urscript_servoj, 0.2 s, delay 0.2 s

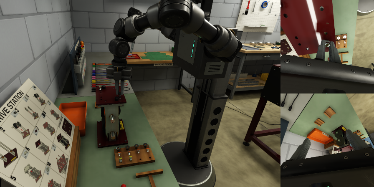R joints 119 70 -99 125 -70 19 95, 454 -333 1123, 25 40 -88, -85 53 0, 100. L joints 118 19 -127 94 -61 25 -131, 565 204 1038, 0 0 -100, -92 39 1, 12. Torso joints 765. Camera 667 950 1394, -24 -87 -43, -97 24 4
servoj([2.0799, 1.2249, -1.7291, 2.1858, -1.2227, 0.3250, 1.6514]) # right
rq_move(24) # right
servoj([2.0628, 0.3380, -2.2239, 1.6359, -1.0715, 0.4346, -2.2872]) # left
rq_move(228) # left
set_torso([0.765])

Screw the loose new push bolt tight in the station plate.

servoj([2.0803, 1.2249, -1.7287, 2.1869, -1.2230, 0.3250, 1.6527]) # right
servoj([2.0783, 0.3320, -2.2543, 1.6432, -1.0353, 0.4453, -2.5316]) # left
rq_move(193) # left
